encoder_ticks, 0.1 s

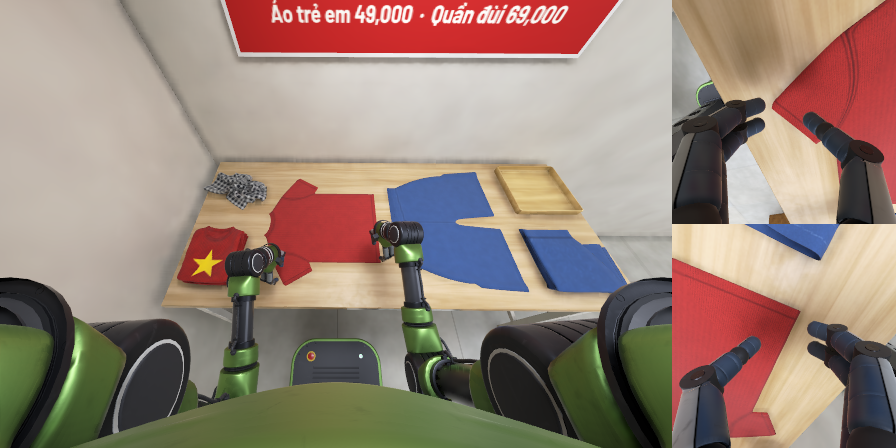R joints -4 -5 115 15 -72 157, 482 -164 889, 0 0 -100, -89 -45 0, 48, tips 0 -33 146, 12 32 147, -12 32 147. L joints 4 -20 127 16 -71 155, 394 213 888, 0 1 -100, 93 -37 -1, 39, tips 0 29 146, 12 -27 146, -12 -27 146. Torso joints 668. Base. Head 0 57. Camera 102 0 1660, 54 0 -84, 0 -100 0
2000,1987,3356,2220,1226,3839,48,0,-33,146,12,32,147,-12,32,147,2088,1825,3496,2232,1238,3808,39,0,29,146,12,-27,146,-12,-27,146,668,0,0,2048,2048,2700

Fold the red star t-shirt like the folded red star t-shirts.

1990,1994,3293,2211,1290,3844,40,0,-25,144,12,26,146,-12,26,146,2047,1827,3436,2218,1305,3835,39,0,29,146,12,-28,147,-12,-28,147,668,0,0,2048,2048,2700
